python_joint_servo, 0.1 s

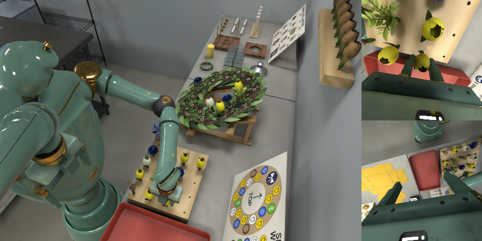R joints 133 42 -79 116 -100 137 -148, 307 -165 432, 0 0 -100, 0 100 0, 110. L joints 80 11 -88 82 111 -107 16, 464 10 62, -6 0 -100, 100 1 -6, 35. Torso joints 357. Base. Camera 662 -338 971, -24 62 -75, 94 35 -1
right.servo_j([2.320, 0.733, -1.377, 2.024, -1.738, 2.392, -2.588])
right.gripper.move(0.110)
left.servo_j([1.390, 0.193, -1.532, 1.435, 1.940, -1.861, 0.274])
left.gripper.move(0.035)
torso.move(0.357)
base.move(0.000, 0.000, 0.000)

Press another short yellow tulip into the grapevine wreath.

left.servo_j([1.389, 0.194, -1.532, 1.435, 1.939, -1.860, 0.273])
left.gripper.move(0.030)
